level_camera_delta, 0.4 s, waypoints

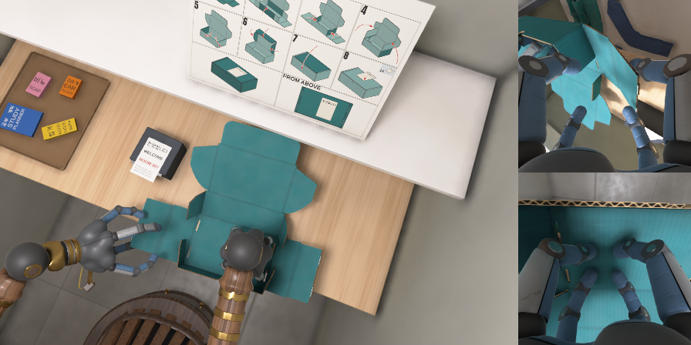R -38 1113 18, -1 100 0, -49 0 87, 44, tips 0 -31 179, 32 -1 179, -1 32 179, -31 0 179. L -312 1037 61, 68 70 23, -63 72 -30, 101, tips 0 60 179, 60 0 179, 0 -60 179, -60 0 179. Base. Camera 1134, 0 97 22, 100 0 0

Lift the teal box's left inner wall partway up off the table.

R500512498500500499504t500498501i499501501m503502502r498501501 L561425486501492496499t500499500i500501501m500500500r500500500 B500500500
